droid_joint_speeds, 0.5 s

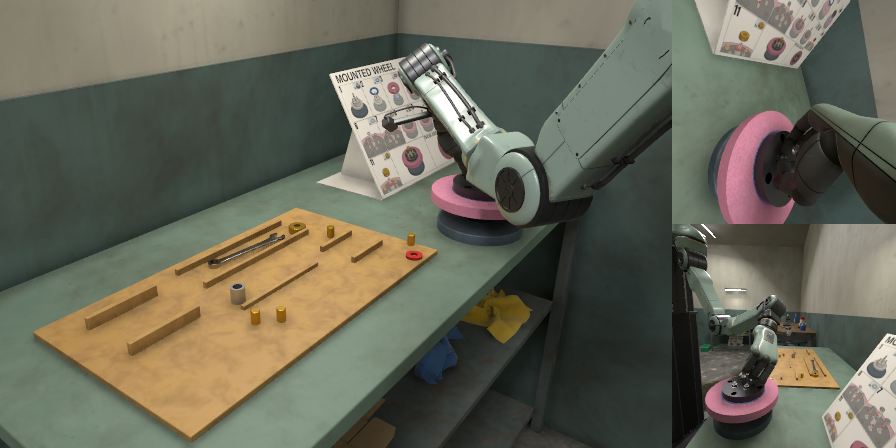R joints 14 31 81 -40 -96 16, 627 -281 104, -43 -24 -87, 62 -78 -9, 0, tips 21 42 130, 25 67 131, 8 52 78, -14 50 69. Torso joints 693. Base. Camera -116 556 493, 75 -52 -41, -57 -82 0

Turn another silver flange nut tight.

[-0.01, 0.05, -0.09, -0.04, -0.08, 0.14, 1.00, 0.000, -0.003, 0.003, -0.001, 0.002, 0.004, 0.000, 0.002, -0.001, 0.000, 0.005, -0.003, 0.000, 0.000, 0.000, 0.000]
